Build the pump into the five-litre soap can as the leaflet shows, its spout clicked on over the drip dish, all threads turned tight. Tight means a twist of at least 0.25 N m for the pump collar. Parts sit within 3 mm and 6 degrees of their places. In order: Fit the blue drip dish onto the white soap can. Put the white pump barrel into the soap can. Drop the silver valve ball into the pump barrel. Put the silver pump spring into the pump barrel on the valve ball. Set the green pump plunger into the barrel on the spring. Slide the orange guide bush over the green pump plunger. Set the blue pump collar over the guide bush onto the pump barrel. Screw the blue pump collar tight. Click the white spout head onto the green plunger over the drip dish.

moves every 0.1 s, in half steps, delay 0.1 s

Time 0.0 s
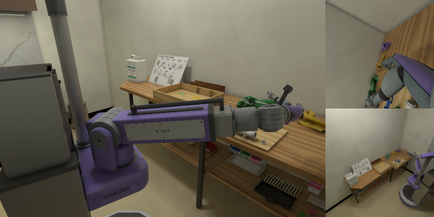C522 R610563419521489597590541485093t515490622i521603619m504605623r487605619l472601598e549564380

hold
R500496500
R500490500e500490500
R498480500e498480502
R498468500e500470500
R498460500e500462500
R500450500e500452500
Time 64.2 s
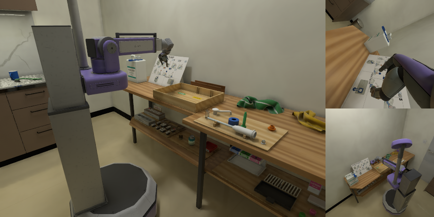C522 R502563647525590535443485581028t515515622i515580623m506536587r492532579l482532571e491520592

R637518347498542508500
R631518343498540508500
R625518339498540508500
R619518335500540508500
R613518327500540508500
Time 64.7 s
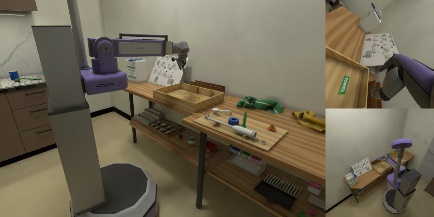C522 R535568610528592526474481595028t515515622i515580623m506536587r492532578l482532571e509524561

R607520323502540508500
R599518321502540506500
R593518313502540506500
R583520313502538506500
R577522312504536508500
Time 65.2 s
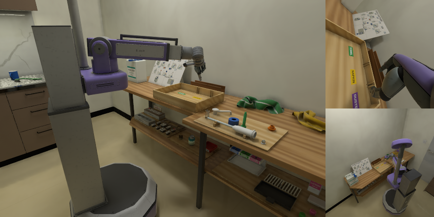C522 R560573566529594520508477597028t515515622i515580623m506536587r492532578l482532571e522528527

R571522308504536508500
R565520306504536506500
R559522302504536506500
R555524300506534506500
R549526302508532506500
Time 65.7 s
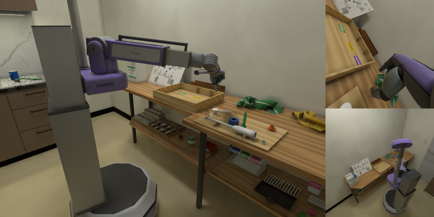C522 R576578519528595516537474589028t515515622i515580623m506536587r492532578l482532571e531534490

R545526300508532504500
R541532302508530504500
R539542302510528504500
R535554316512524506500
R533564334512522508500
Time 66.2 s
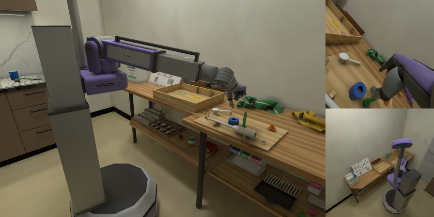C522 R587586470528594518560468574028t515515622i515580623m506536587r492532578l482532571e537542450

R529566362510518508500
R521558400508512506500
R512540438504508504500
R506522470
R502506490500502500500
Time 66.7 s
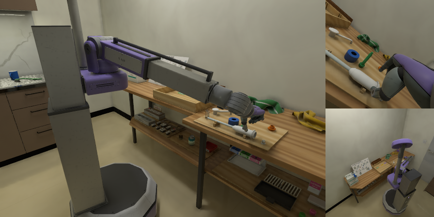C522 R592600440525594523570466562028t515515622i515580623m506536587r492532578l482532571e543556423

hold
hold
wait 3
R498500504
hold
R498498504
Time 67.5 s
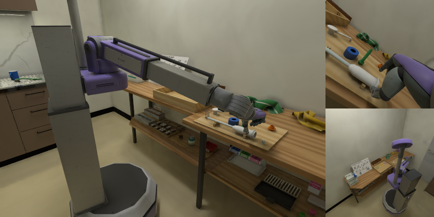C522 R593601438525594523571466562028t515515622i515580623m506536587r492532578l482532571e543557421

hold
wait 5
R500504502
R502512504
R506524508
R508534508498500498500
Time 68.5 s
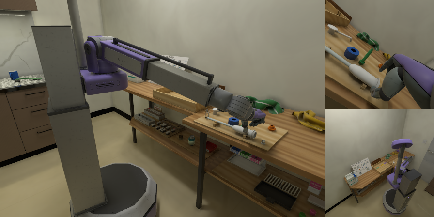C522 R593602439525594523571466562028t515515622i515580623m506536587r492532578l482532571e543558422

R506534508
R504526506t500501500i500501500
R502514504t500504500i500498500
hold
R500500502i500498500
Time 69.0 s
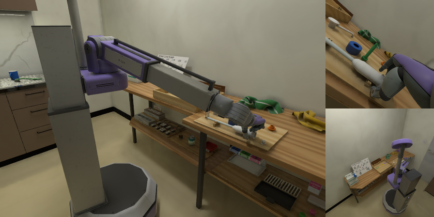C522 R594609440526594522570466562027t515516622i515580623m506536587r492532578l482532571e545564423

Rt500503500i500497500
Rt500506500i500494500
Rt500508500i500492500
Rt500503500i500492500
Rt500503500
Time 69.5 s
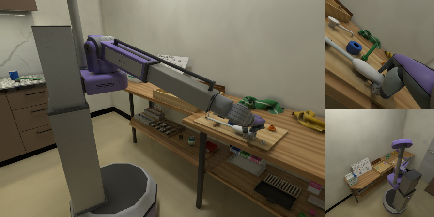C522 R595609440526594522570466562016t515523622i515573623m506536587r492532578l482532571e545565423

Rt500505499i501490499m500500499
Rt502520494i503477495m500499497r500499496l501500497
Rt504531487i506466489m500498496l502499496
Rt504534485i506467488m500498496r500499496
R498494502t504535484i507466487m500498496r500499496l502499496
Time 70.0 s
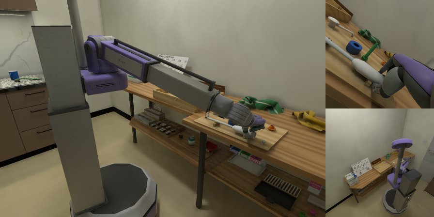C522 R595609440526594522570466562010t515525622i515566623m506535584r492531576l482532568e545565423

R498486502i507465486m500498496r500499496l501499496
R498470502i507464486m500499496r500499496l501499496
R500452500m500499496r500499496l501500496
R500432500t504535483m500499496r500499496l501500497
R500420502m500499496r500499496l501500497
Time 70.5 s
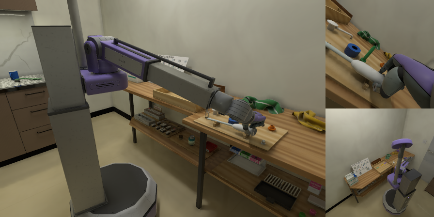C522 R594604440526594522570466562008t515526622i515566623m506533578r492529571l483530562e545560423

R498420502m500499496r500499496
R498432502
R498454500m500500497r500500496l500501499
R500476500
R500490500m500500497l500501499
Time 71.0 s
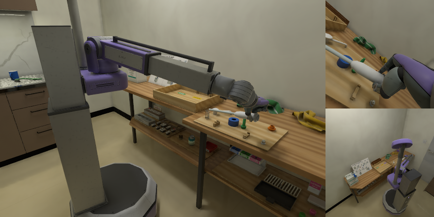C522 R594588440526594522570466562007t515526622i515566623m507532573r492528566l483530558e544546424

hold
hold
R498490514498500498500
R498480528496498496500
R496460558492494490500
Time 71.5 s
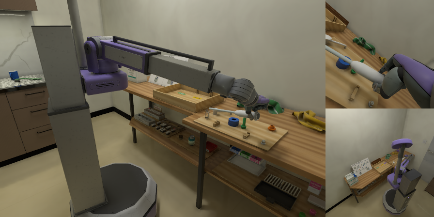C522 R595586441526594522570466562008t515526622i515566623m507532571r492528564l483531557e544544424

R497442584488490484500
R495422618484486478500
R495414638484482476500
R493416656484478474500
R493424662484478474500
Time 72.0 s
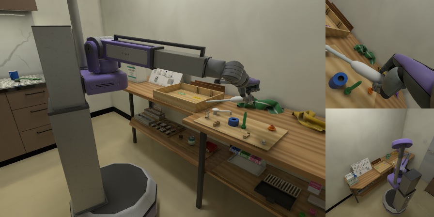C522 R595572463538592515559464572008t515526622i515566623m507532571r492528564l483531557e540532446

R491434666486478474500
R489442670488476476500
R485448670490474478500
R481452670490474478500t506535484m500501499r499500498
R475454672492474478500
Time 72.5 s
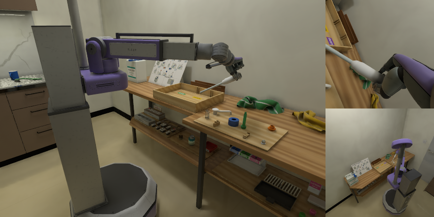C522 R593556504553584512536465586008t515526622i515566623m507532571r492528564l483531557e536521480

R471456670494472480500
R465460668494472480500
R461460670496472480500
R455460668498472480500
R451462664498472482500
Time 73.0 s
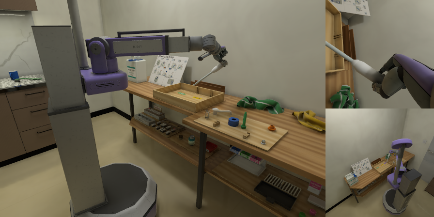C522 R587545546564575519510468594008t516526622i515566623m507533570r492528564l483531556e530515511

R445464662498472482500
R439464660500472482500
R433464660500470482500
R429466654500470484500
R423466654502470484500
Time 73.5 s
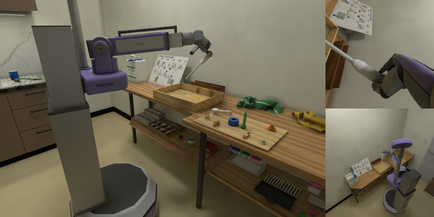C522 R573535588569565533483471594008t516526622i515566623m507533570r492528564l483531556e522510540

R417464651504472484500
R413464649504472484500
R409466643504472484500
R405464641504472484500
R397464639506472484500
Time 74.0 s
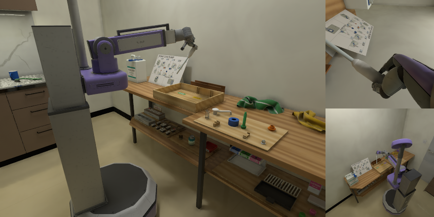C522 R553527626568555549458475587008t516526622i515566623m507533570r492528564l483531556e511506566

R393462633506472484500
R389464631506472484500
R387462627508472484500
R381460623508472484500
R379458617510474484500
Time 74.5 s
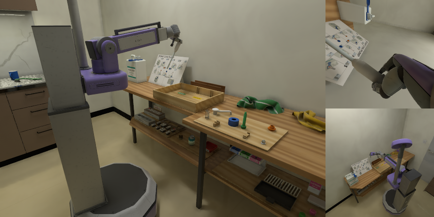C522 R526518660562544565436480574008t516526622i515566623m507533570r492528564l483531556e496502591

R375458613510474484500
R373458611510474484500
R371454605510476484500
R367450603512476484500
R365450599514478484500
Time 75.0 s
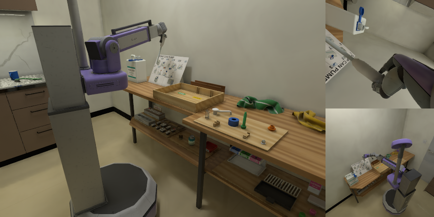C522 R495507689552530580420486558008t516526622i515566623m507533570r492528564l483531556e478497613

R365448597514478484500
R361446595516480484500t503535484
R363446589516480484500
R363450587516482484500
R374464581514484486500
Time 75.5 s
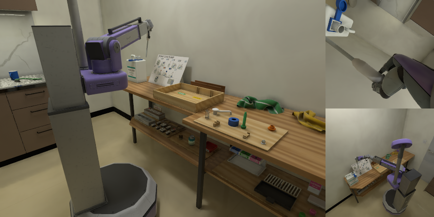C522 R460494714541514590410492542008t516526622i515566623m507533570r492528564l483531556e457490634

R388480573510488488500
R416496555506490490500
R440506538504494492500
R468508520
R486506508
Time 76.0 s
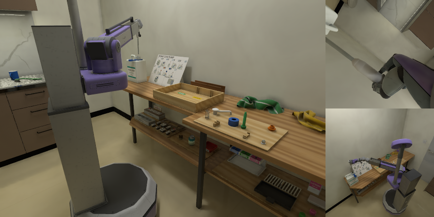C522 R435490730533503594406499533008t516526622i515566623m507533570r492528564l483531556e441489650

R498500500500498500500
hold
hold
hold
hold
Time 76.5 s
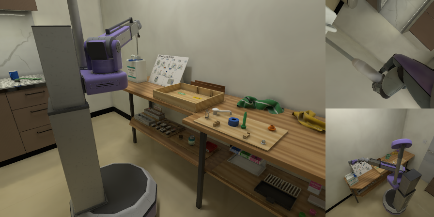C522 R433490732532503595405500532008t516526622i515566623m507533570r492528564l483531556e439490651

hold
R502498494
hold
hold
hold
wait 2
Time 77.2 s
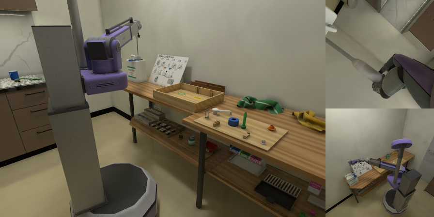C522 R434491731532503595405500532008t516526622i515566623m507533570r492528564l483531556e440490651

hold
R500498498502504500500
R500498498502508498500
R500498498502516498500
R498498498502524498500
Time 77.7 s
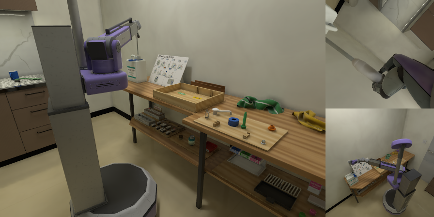C522 R434491732535502593407500535008t516526622i515566623m507533570r492528564l483531556e438490650

R496498500502528498500
R494498500500528500500
R496500498500526500500
R496498498500522500500
R498498498500518500500
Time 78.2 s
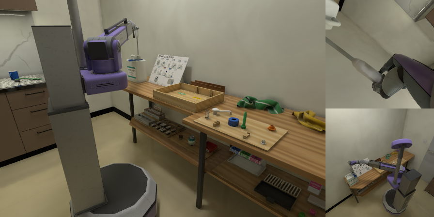C522 R434491732555501583417501555008t516526622i515566623m507533570r492528564l483531556e428491650

R500496500500516500500
R500498498500514500500
R498498498502514500500
R498500498500514500500
R500500500500514500500
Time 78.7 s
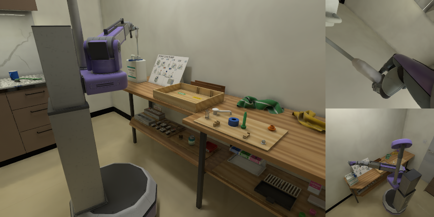C522 R433491732566501575425501566008t516526622i515566623m507533570r492528564l483531556e421491651

R500500500500516500500
R498500500500518500500
R498502500500522500500
R500504500500522500500
R500512500502520500500
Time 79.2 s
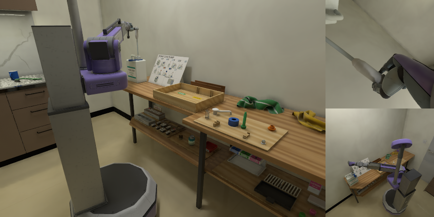C522 R433492732576501565435501576008t516526622i515566623m507533570r492528564l483531556e415491653

R500526498502516500500
R498550498
R500572498
R502592498
R502602498
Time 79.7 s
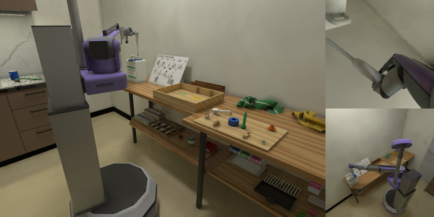C522 R433503732582501558442500582008t516526622i515566623m507533570r492528564l483531556e410500655

R502604498
R500600498
R500590498
R500580498
R502568498
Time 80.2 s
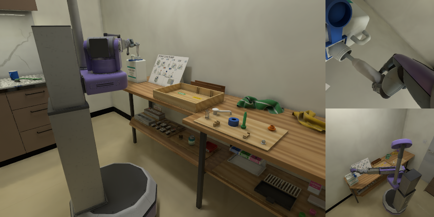C522 R433528732582500558442500582008t516526622i515566623m507533570r492528564l483531556e410521655

R502564498
R502562498
R500562498
R500558498
R500550498
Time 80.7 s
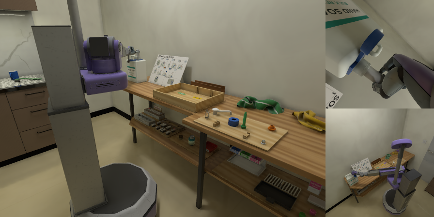C522 R433545732582501558442500582008t516526622i515566623m507533570r492528564l483531556e410535655

R502532498
R502516498t502527489i505472491r500500499
R502504498t500510497i501490498
Rt500499500i500501500r499500500
R500498498r499500500
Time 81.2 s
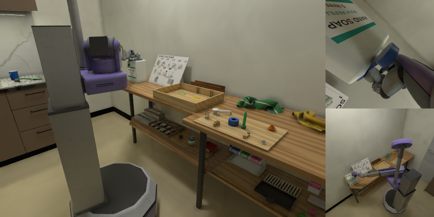C522 R433551732582501558442500582009t515525622i515567623m507533570r492528564l483531556e410542655

Rr500500499
Rt500500499i500501500r500500499
Rt500498500i500502500
Rt500494500i500507500m500500504r500500503l500499504
Rt500492500i500509500m500501506r500499505l500500505
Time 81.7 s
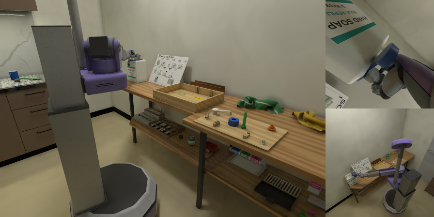C522 R433551732582501558442500582013t516523622i515570623m507533570r492528564l483531556e410542655

Rt500494500m500502511r500502508l500501509
Rt500498500m500501506r500501506l500501506
Rm500500507l500500506
Rm500501506r500501503l500500505
Rr500501503
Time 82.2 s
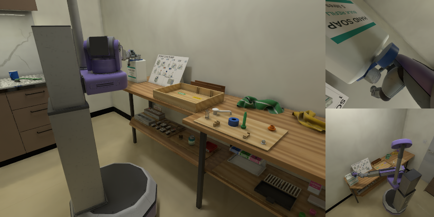C522 R433551732582501558442500582024t515516622i515578623m507534582r492529574l482531566e410542655

hold
Rm499501502r499501502l500501502
Rm499501502
hold
Rl500501501
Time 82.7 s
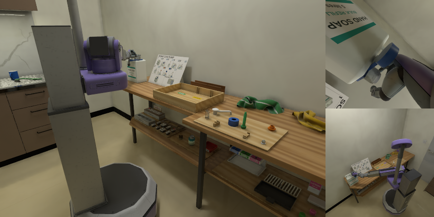C522 R433551732582501558442500582025t515517622i515578623m506535586r491531578l482532570e410542655

Rm500501500
hold
hold
hold
hold
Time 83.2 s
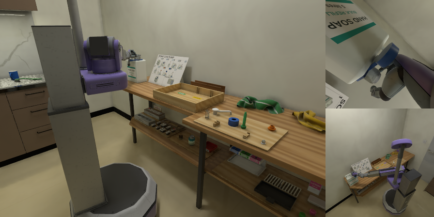C522 R433551732582501558442500582026t515517622i515578623m506536587r491531578l481532570e410542655

hold
hold
hold
hold
R496496494
R492492488i500498500
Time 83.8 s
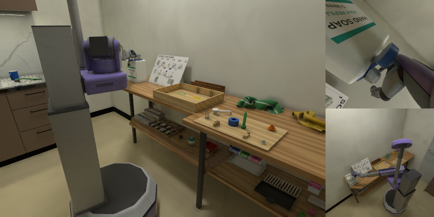C522 R433551732582501558442500582026t515517622i515578623m506536587r491531578l481532570e410542655

R492482472498504500500t500504500i500495500
R500470456498508502500i500495500
R528462436496512502500i500495500
R564466424492518502500t500503500i500496500
R603482415486524504500
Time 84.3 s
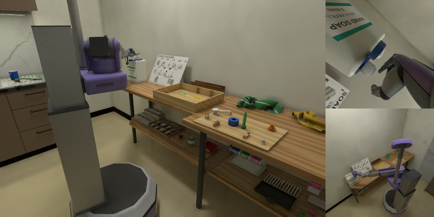C522 R434546724584502554446501584020t516520622i515573623m506536587r491531578l481532570e408537649

R631500411480528504500t499503500
R645518409478528506500t499500500
R651526405476528508500t500509498i501490499m500499499r500500498l501500499
R653528401478528508500t500501500i500499500m501500500r501500500l501500501
R653526395478528510500t500503500i500498500m501500500r501500500l501500501
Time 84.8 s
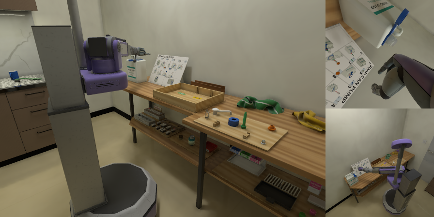C522 R465548701593513534464513592013t515524621i516568623m506536586r491531578l481532570e426530634

R651526391480528510500t500498501i499505500m500500501r500500501
R651524387480526512500r499500500
R645522383482526512500
R641518381484526512500
R639518375486526512500
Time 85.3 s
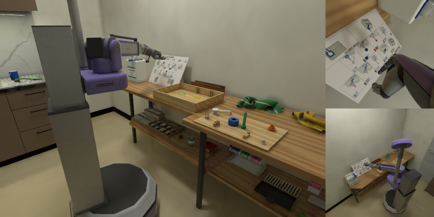C522 R502554673596526510483527595013t515525622i515570623m506536587r491531579l482532571e451528619

R635518371488524514500
R633518363490524514500
R627516363492524514500
R623516357494524512500
R617516351494524512500
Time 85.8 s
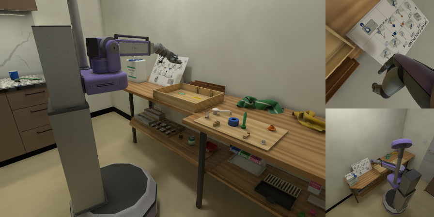C522 R534560641592537489498535594013t515525622i515570623m506536587r491531579l482532571e475526601

R611516347496524512500
R607516345496524512500
R603516339498524512500
R597516333500524512500
R589516331502522512500
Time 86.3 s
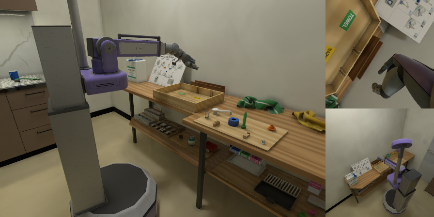C522 R560564603584546471511538592013t515525622i515570623m506536587r491531579l482532571e497526578

R583516329502522510500
R579516324502520510500
R573518322504520508500
R565518320506520508500
R559518320508518506500
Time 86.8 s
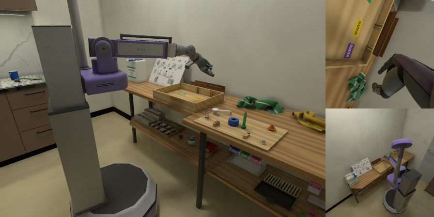C522 R580569560573554459523537590013t515525622i515570623m506536587r491531579l482532571e515527549

R551520316508518506500
R545522316510516504500
R539524316510514502500
R535524314512514498500
R529524312512512496500
